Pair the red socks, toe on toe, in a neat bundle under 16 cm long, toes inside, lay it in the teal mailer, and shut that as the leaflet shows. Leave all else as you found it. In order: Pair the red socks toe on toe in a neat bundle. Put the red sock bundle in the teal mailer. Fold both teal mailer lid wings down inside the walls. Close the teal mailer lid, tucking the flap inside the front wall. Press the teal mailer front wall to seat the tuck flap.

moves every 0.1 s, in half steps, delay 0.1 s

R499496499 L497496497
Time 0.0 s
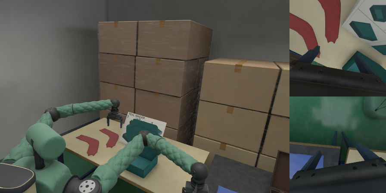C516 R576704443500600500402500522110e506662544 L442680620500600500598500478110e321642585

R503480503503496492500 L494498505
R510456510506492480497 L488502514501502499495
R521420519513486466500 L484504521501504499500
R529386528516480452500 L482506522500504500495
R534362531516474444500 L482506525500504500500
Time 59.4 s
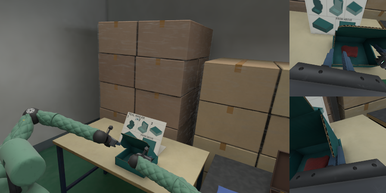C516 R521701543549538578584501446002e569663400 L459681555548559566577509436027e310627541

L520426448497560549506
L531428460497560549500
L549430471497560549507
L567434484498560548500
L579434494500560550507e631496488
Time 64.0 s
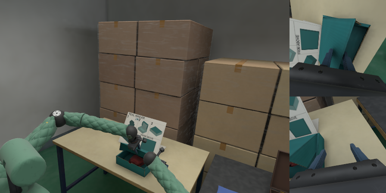C516 R541698521541565564584501446088e569678372 L497693548525588540453547425032e358626533

R535480479478500515510 L488536484526500484500e502492496
R529482481480500513500 L488538487526500484500e504496496
R522484485483500511506 L491536487522500485503e511504498
R516486491487500507500 L489536485513500491500e513514502
R512488492491500505500 L489532485503500497509
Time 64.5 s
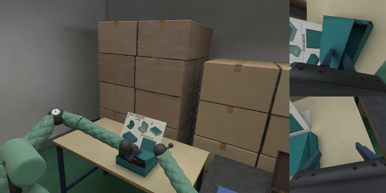C516 R549694517532580551584501446110e569677371 L495703544536573558462568438032e356622532

R506492495 L489518485488500508500
R502494496499500501500 L489506485474500516507
L489496485467500520500
L488494484467500520515
L487496480465500521500
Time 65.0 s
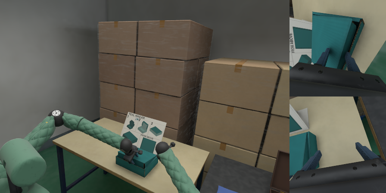C516 R551694516530582549584501446110e569677372 L492707541528585545455553428060e356625533

L485498478465500521511e519534509
L485502478471500519500
L488508481475500515500
L491520487483500511500
L493530493491500505500
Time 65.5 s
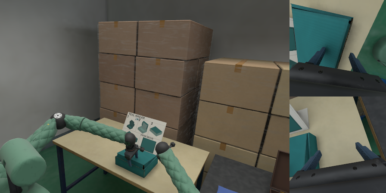C516 R551694516530582549584501446110e569677372 L490708536513597521449525418076e357631536

L496534496497500503500
L496528496497500503500
L496516496e514518501
hold
hold
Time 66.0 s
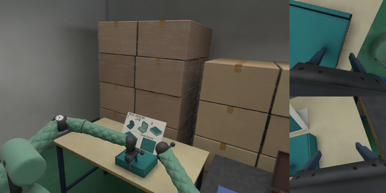C516 R551694516530582549584501446110e569677372 L489715535511598518448521417076e359636537

hold
L497476500
L499450499500500500510
L496418496e502476490
L490400490500500500528e499462484
L488394484e498458483
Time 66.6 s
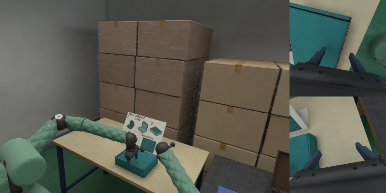C516 R551694516530582549584501446110e569677372 L489706535511598518448521417085e358632536

L488400481500500500506e499464484
L489424485e502476487
L492450491e506488492
L496476496e510500496
L497488497
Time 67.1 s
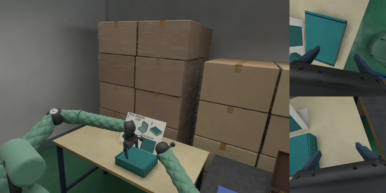C516 R551694516530582549584501446110e569677372 L487685532511598518448521417110e354622532

hold
hold
hold
hold
hold
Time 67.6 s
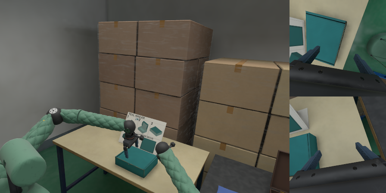C516 R551694516530582549584501446110e569677372 L487684532511598518448521417110e354621532

hold
hold
hold
hold
hold
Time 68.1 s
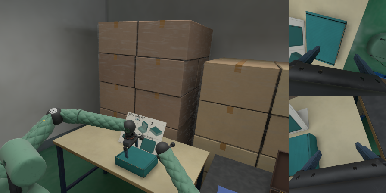C516 R551694516530582549584501446110e569677372 L487684532511598518448521417110e354621532

done
